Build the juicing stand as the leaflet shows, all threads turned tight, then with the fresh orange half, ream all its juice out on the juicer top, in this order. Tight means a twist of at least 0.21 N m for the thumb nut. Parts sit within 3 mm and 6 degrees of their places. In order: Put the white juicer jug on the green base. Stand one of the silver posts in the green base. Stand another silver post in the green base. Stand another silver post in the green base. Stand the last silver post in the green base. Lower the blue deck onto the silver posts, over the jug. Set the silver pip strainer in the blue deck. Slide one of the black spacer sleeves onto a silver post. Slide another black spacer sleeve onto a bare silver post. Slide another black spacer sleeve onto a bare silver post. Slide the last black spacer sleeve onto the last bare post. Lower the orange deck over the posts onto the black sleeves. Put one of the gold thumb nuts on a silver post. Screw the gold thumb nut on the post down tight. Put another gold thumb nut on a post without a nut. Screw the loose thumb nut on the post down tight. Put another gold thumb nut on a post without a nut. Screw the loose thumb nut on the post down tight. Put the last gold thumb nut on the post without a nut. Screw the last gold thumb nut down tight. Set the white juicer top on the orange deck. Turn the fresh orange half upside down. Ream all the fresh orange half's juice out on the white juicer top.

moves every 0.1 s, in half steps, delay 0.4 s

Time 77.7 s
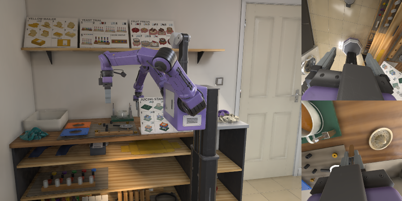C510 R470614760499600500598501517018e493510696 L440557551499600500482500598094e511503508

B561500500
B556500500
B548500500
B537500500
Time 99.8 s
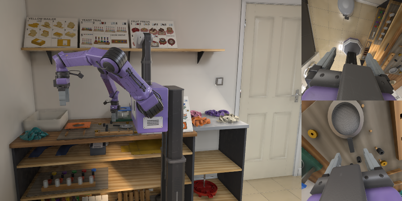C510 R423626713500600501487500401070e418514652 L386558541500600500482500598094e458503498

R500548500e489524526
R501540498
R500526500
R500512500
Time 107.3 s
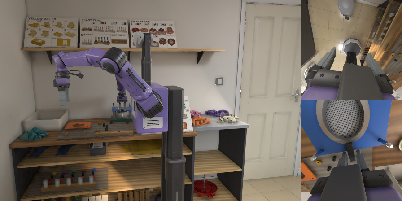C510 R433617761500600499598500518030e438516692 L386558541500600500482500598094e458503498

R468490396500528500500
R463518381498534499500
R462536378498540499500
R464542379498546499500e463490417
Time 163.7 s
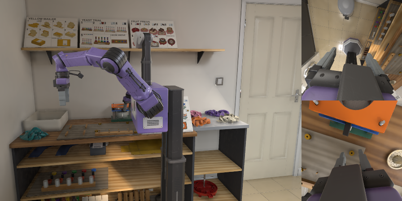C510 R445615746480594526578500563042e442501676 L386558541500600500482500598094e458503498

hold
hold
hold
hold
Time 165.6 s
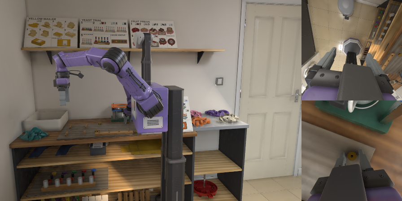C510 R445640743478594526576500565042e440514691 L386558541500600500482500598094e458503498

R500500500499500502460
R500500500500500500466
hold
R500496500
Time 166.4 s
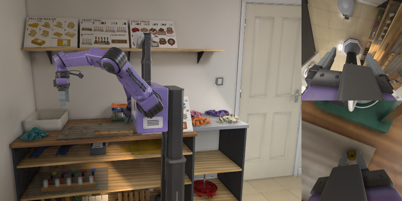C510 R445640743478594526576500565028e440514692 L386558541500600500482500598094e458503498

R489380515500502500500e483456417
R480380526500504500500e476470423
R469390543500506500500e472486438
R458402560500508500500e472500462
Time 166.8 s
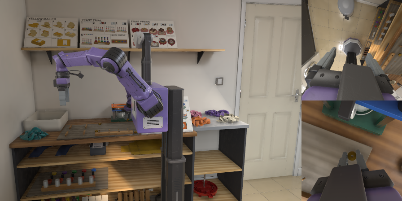C510 R445630743478594526576500565028e440509686 L386558541500600500482500598094e458503498

R447420575500510500500e472516488
R438434587500514500500e472526510
R433450593500516500500e473536528
R429458598500520500500e476544538
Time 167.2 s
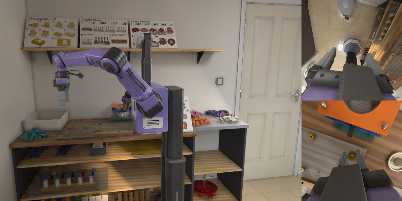C510 R441609748478594527578500563028e437503673 L386558541500600500482500598094e458503498

R428468600502520501500e478552547
R425472601502522501500e484558554
R425474601501520503500e490562561
R425476601501522503500
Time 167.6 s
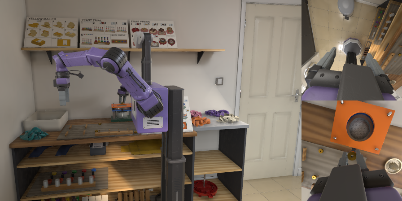C510 R430598763481594528582500557028e432507673 L386558541500600500482500598094e458503498

R428478600501520503500
R433484593504520502500
R452504569
R472522540504508502500
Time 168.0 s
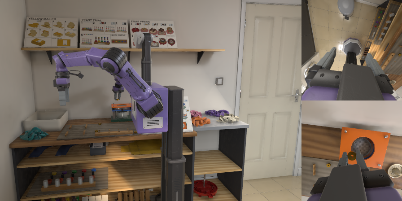C510 R417593781485594530589500545028e428517682 L386558541500600500482500598094e458503498

R489524517
hold
hold
R501500498
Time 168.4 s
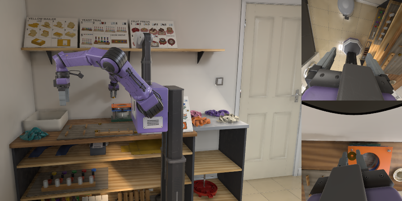C510 R406591796489594532593499536028e431530696 L386558541500600500482500598094e458503498

hold
hold
hold
hold
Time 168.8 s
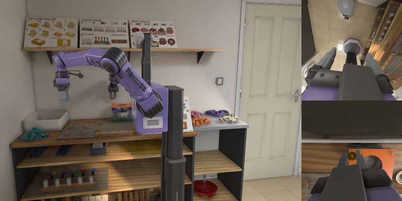C510 R405594797488594533594500535028e432534698 L386558541500600500482500598094e458503498

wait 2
R501518498
R501536498
R502548496
R501544498
R501538498
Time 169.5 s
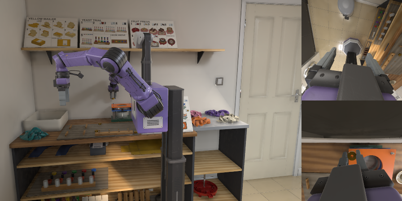C510 R405594797488594532594500535028e432534698 L386558541500600500482500598094e458503498

R501530498
R501518498
hold
hold
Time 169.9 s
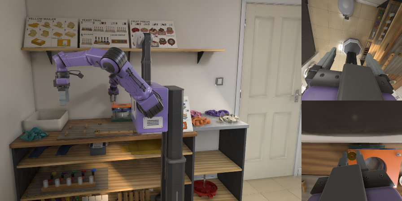C510 R406601797488594532594500535028e431536698 L386558541500600500482500598094e458503498

R498502499500486500510
R498502499500470500509e510500508
R498500499499460502500
R500498500500458500500
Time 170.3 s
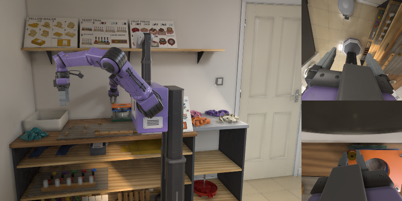C510 R406605797488594533594500535028e430537698 L386558541500600500482500598094e458503498

R500498500500458500500
R498500499500458500500
R498500499498460499500
R498500499500460500500
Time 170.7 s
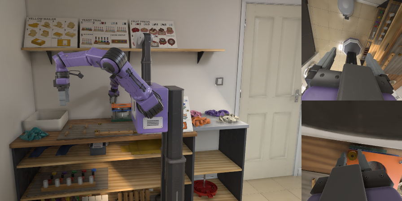C510 R405605797482594530586500551037e432537699 L386558541500600500482500598094e458503498

R501500498500460500500
R501500498500460500500
R500500500500472500500
R500500500500488500484
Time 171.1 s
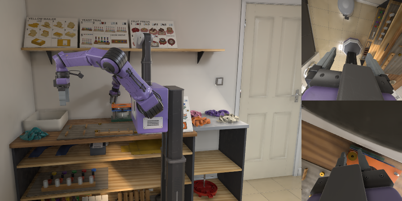C510 R405605797476594525573500569037e436537702 L386558541500600500482500598094e458503498

R500500500500512500500
R500498500500532500500
R500498500500544500500
R500500500500546500500e468494478
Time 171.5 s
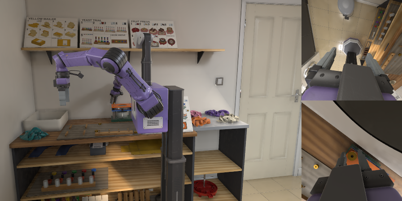C510 R405605797471594519554500584037e440538706 L386558541500600500482500598094e458503498

R502498501500546500500
R502498501500546500500
R502498501500546500500
R502498501500546500500
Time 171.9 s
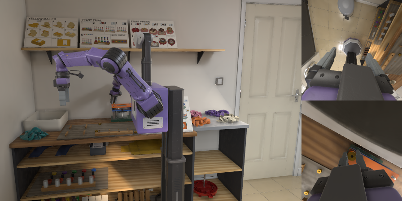C510 R405605797475594524569500573026e438537704 L386558541500600500482500598094e458503498

R502498501500546500500
R502498501502546501500
R502498501502546501500
R502498501502546501500
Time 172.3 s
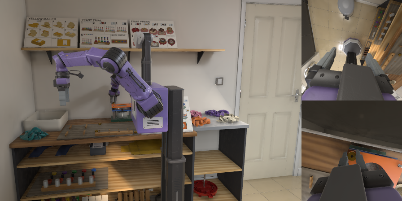C510 R405605797482594529584500554026e433537701 L386558541500600500482500598094e458503498

R502498501500546500500
R500498500500546500500
R503498499500546500500
R503498499502546501500
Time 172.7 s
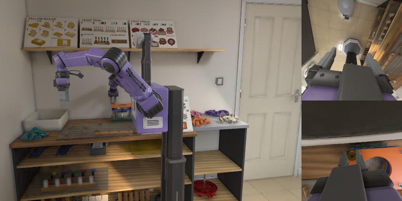C510 R406605797492594533597500524026e430539698 L386558541500600500482500598094e458503498

R503498499502546501500
R503498499500546500500
R503498499500546500500
R503498499500544500500
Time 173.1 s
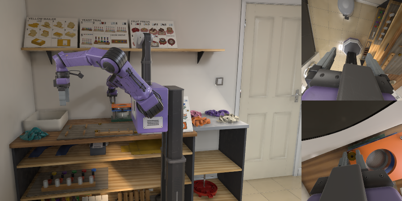C510 R406605797500594534600500499026e428542698 L386558541500600500482500598094e458503498

R503498499502530501500
hold
hold
R500498500
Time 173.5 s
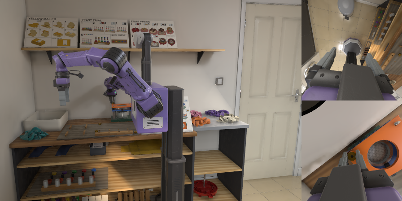C510 R406605797511594532595500468026e430546700 L386558541500600500482500598094e458503498

hold
hold
hold
hold
hold
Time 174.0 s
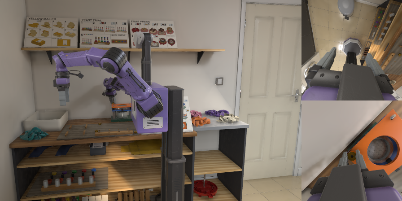C510 R406605797514594531591500459026e431549702 L386558541500600500482500598094e458503498

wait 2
R499496502500484500511
R497496501500468500500e482484482
R497498501500456500500
R498498499500454500500
R498500499500452500500
R498500499500452500500
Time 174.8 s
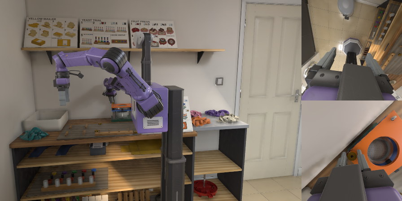C510 R406605797512594532593500464037e431548702 L386558541500600500482500598094e458503498

R498500499500452500500
R500500500500452500500
R498500499500452500500
R498500499500452500500
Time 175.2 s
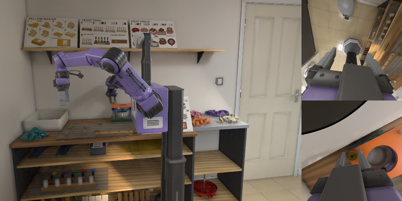C510 R406605797504594534599500488037e428544699 L386558541500600500482500598094e458503498

R498500499500454500500
R498500499500454500500
R498500499500452500500
R499498497500452500500e517494511
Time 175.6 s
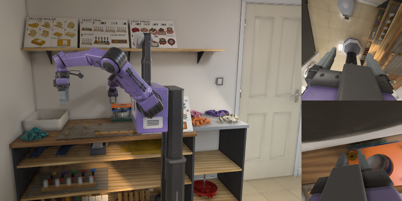C510 R406605797493594533598500521037e429540698 L386558541500600500482500598094e458503498

R499498497500452500500
R501498498500454500500
R498500499500452500500
R498500499500456500500
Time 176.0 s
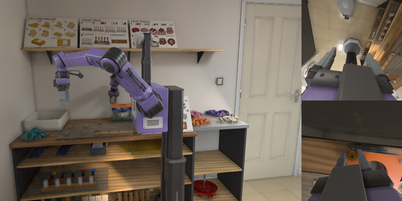C510 R405605797483594530587500548037e432537700 L386558541500600500482500598094e458503498

R500500500500468500500
R500500500499488502483
R500500500500512500500
R501500498500532500500
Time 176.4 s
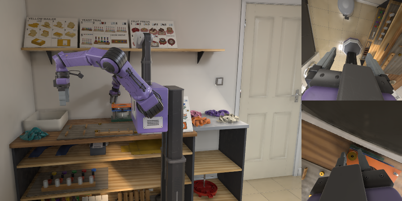C510 R405605797477594525572500569037e436537703 L386558541500600500482500598094e458503498

R503500499500544500500
R502500501500548500500
R502500501500548500500
R502500501500548500504
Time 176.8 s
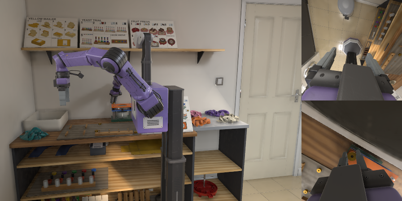C510 R405605797474594522566500575028e438538704 L386558541500600500482500598094e458503498

R502500501500548500500
R502500501500548500500
R502500501500548500500
R502500501500546500500e481520488
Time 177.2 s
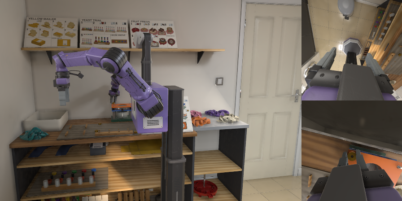C510 R405605797481594528583500556028e434537701 L386558541500600500482500598094e458503498

R503500499500546500500
R503500499500548500500
R501500498500548500500
R503500499500548500500
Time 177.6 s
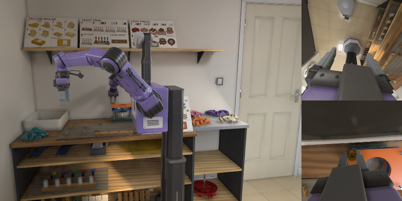C510 R406605797491594533597500526028e431538699 L386558541500600500482500598094e458503498

R503500499500546500500
R503500499500548500500
R503500499500548500500
R503498499500546500500
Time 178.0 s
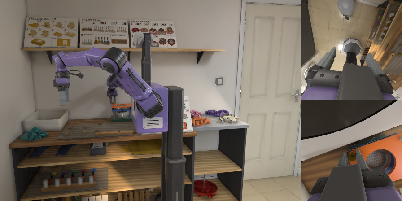C510 R406605797501594534600500497028e428542698 L386558541500600500482500598094e458503498

R502498501502530501500
R500498500502516501500
hold
hold
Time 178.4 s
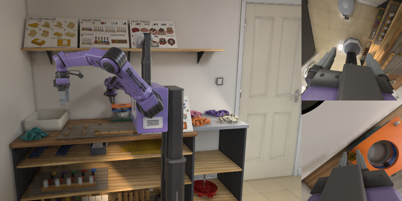C510 R406605797511594532595500468028e429546700 L386558541500600500482500598094e458503498

hold
R498500499500482500510
R498500499500466500509
R498498499500456500500
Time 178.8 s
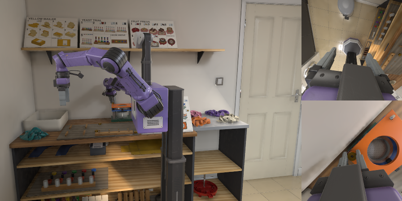C510 R407605797514594532591500458028e431549702 L386558541500600500482500598094e458503498

R498498499500454500500
R497498501500452500500e491478485
R499500502500452500500
R499500502500452500500
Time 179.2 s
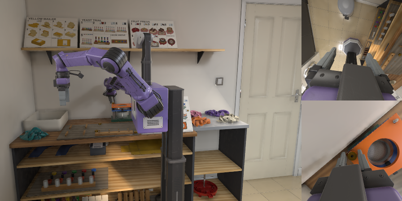C510 R406605797512594532594500467037e430547701 L386558541500600500482500598094e458503498

R498500499500452500500
R499500497500452500500
R499500497500452500500
R498500499500452500500
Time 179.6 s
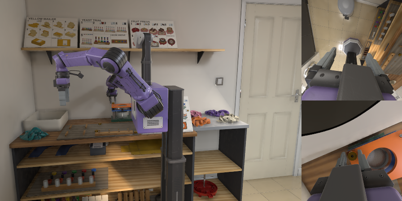C510 R406605797501594534600500499037e428543698 L386558541500600500482500598094e458503498

R498500499500452500500
R498500499500454500500
R500500500500454500500e519496512
R498498499500452500500
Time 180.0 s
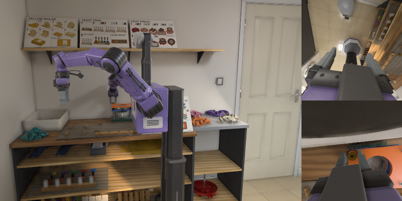C510 R406605797490594533596500528037e430539698 L386558541500600500482500598094e458503498

R499498497500452500500
R499500497500452500500
R499500497500456500500
R501500498500470500500
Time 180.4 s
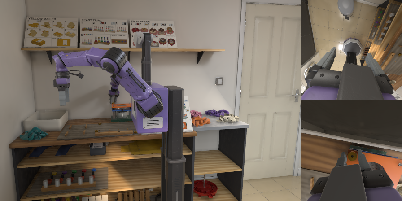C510 R405605797481594529584500555037e433537700 L386558541500600500482500598094e458503498

R500498500500488500484
R502500501500512500500
R500498500500532500500
R500500500500544500500
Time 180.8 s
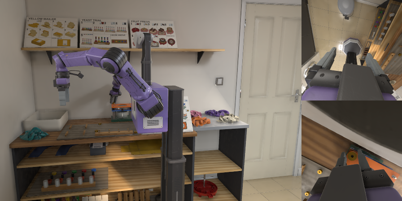C510 R405605797474594523565500576037e437537704 L386558541500600500482500598094e458503498

R502500501500548500500
R502500501500548500500
R502498501500548500504
R502498501500548500500
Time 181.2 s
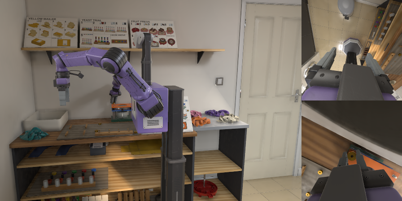C510 R405605797476594524571500570028e437537703 L386558541500600500482500598094e458503498

R502498501500548500500e476514486
R502498501500546500500
R502498501500546500500
R502498501502548501500
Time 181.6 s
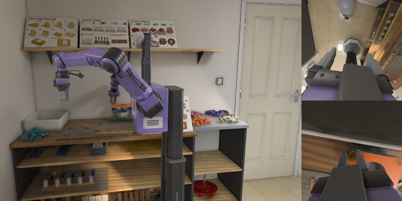C510 R405605797483594530587500550028e433537700 L386558541500600500482500598094e458503498

R502498501502548501500
R501498498500548500500
R501498498500546500500
R503498499500548500500
